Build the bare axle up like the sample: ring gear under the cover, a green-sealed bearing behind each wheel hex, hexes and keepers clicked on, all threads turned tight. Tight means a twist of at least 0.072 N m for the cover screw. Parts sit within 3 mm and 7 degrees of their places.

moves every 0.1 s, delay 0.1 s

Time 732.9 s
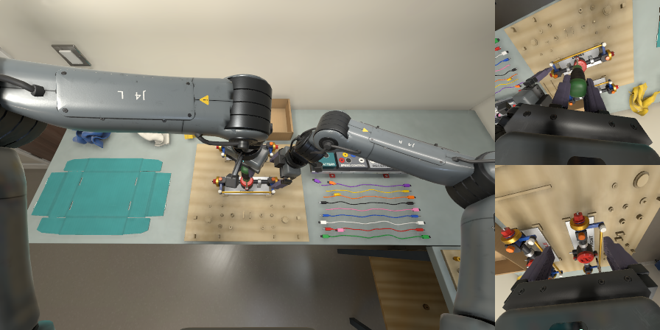C565 R525663318466594500499500400094e610580281 L500628308500600500407500537028e432537289 E500566

hold
hold
L500504500
L499508500500505500500
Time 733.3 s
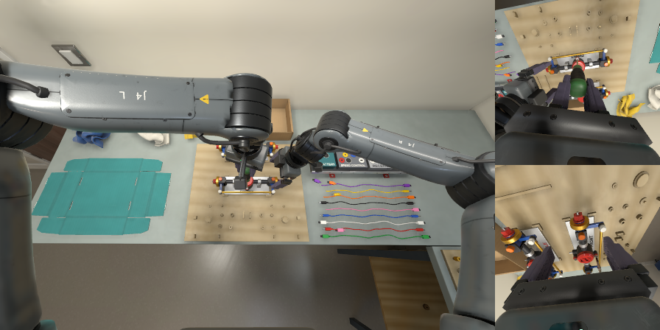C565 R525663318466594500500500400094e610580281 L500628308500600500406500533028e432537290 E500566

L500506500500525500500e502495498
L500505499500547500500e504488495
L500504499500557500500e505488495
L500504499500559500500e505489495
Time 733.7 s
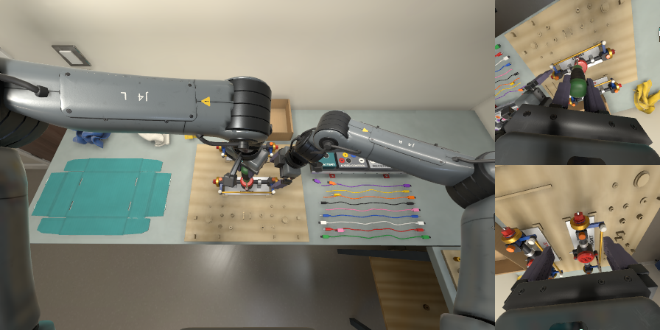C565 R525663318465594500499500400094e610580281 L500629308500600500432500573028e433533288 E500566

L499504499501559500500e505488494
L499504499501559500500e505488494
L499504500501559500500e507488494
L500504500501559500500e508487493
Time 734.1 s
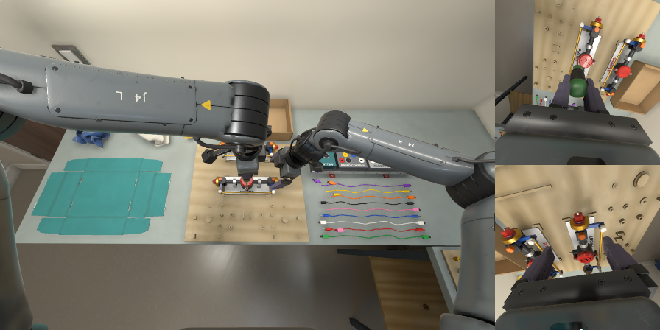C565 R525663318465594500499500400094e610580281 L500629308500600500514500599028e435527285 E500566

L500504500501559500500e509487492
L500504500501560500500e509488492
L500504500501560500500e509488492
L500504500502559500500e510488492
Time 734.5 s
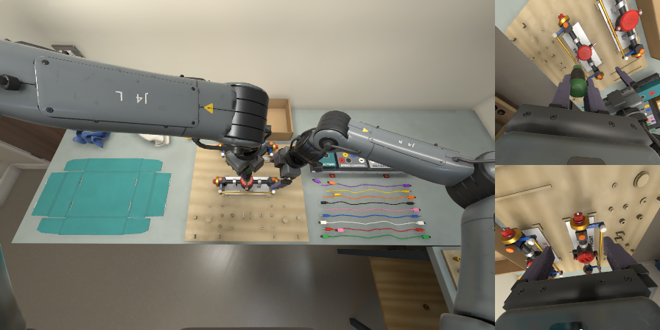C565 R525662318465594500500500400094e610580281 L500629308500600499586500550028e439521281 E500566

L500504500502559500500e510488491
L500504500501555500500e510489491
L499504500501534500500e506493495
L499504499501512500500e502498499
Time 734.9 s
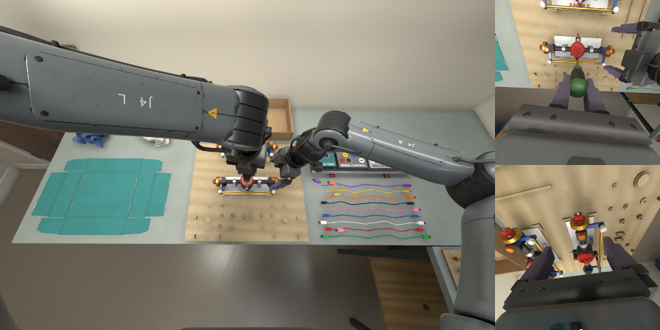C565 R525662318466594500500500400094e610580281 L500629308500600500597500477028e443517278 E500566

hold
hold
L500504500500525500500
L500504500500550500500e511491492
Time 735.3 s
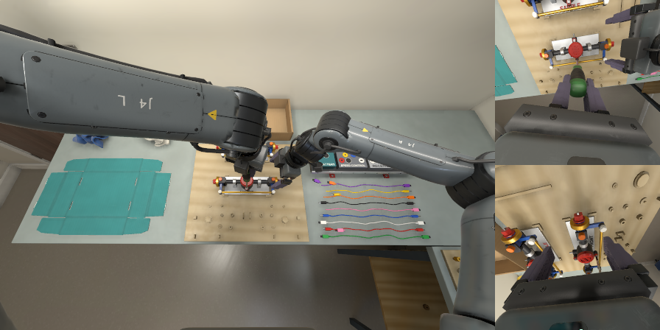C565 R525663318466594500499500400094e610580281 L500629308500600500594500467028e443516278 E500566

L499504499501558500500e514489489
L499504499501555500500e514490489
L499504499501535500500
hold
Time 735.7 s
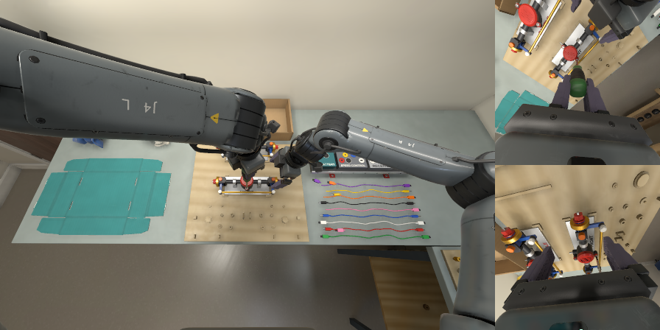C565 R525663318466594500500500400094e610580281 L500629308501600499537499407028e448511273 E500566

hold
hold
L499504500501525500500e500503503
L499504500501550500500e500503503
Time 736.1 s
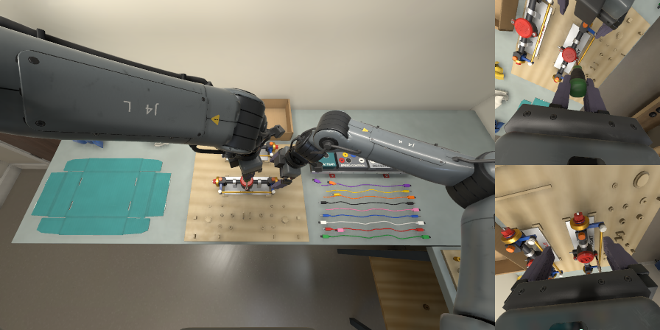C565 R525662318466594500500500400094e610580281 L500629308501600500533499406028e449511273 E500566

L499504500501558500500e502502501
L499504500501555500500e501502502
L500504500501534500500e501503502
L500503500501512500500e501502501
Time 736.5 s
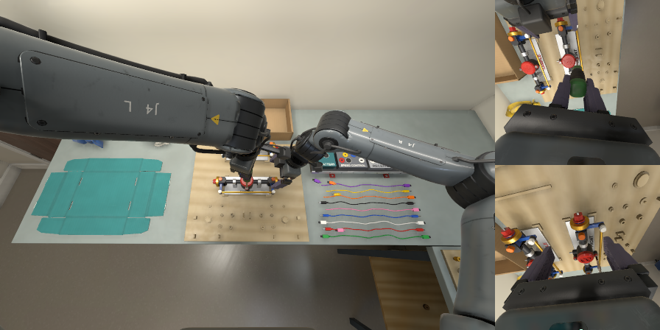C565 R525663318466594500499500400094e610580281 L500629307501600499451500413028e448512273 E500566

hold
hold
L499503501500525500500e498503503
L499503501501550500500e497504505
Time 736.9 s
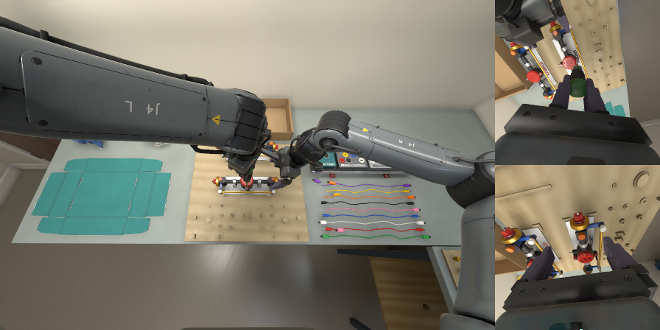C565 R525662318466594500500500400094e610580281 L500629307500600499442500418028e448512273 E500566

L499503500501558500500
L500503500501554500500
L500503500501534500500
L500503500501513500500
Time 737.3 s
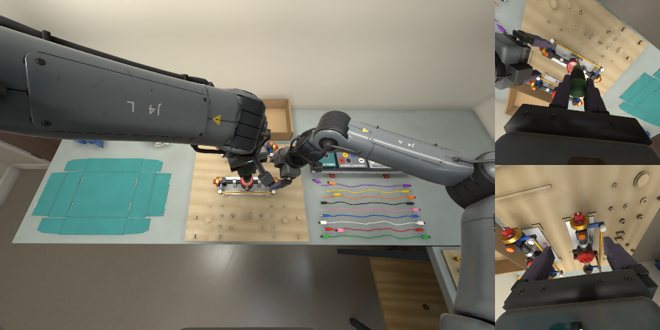C565 R525663318466594500499500400094e610580281 L500629308500600499402500482028e450511272 E500566

hold
hold
L500497501501498500500
L500492501500490500500
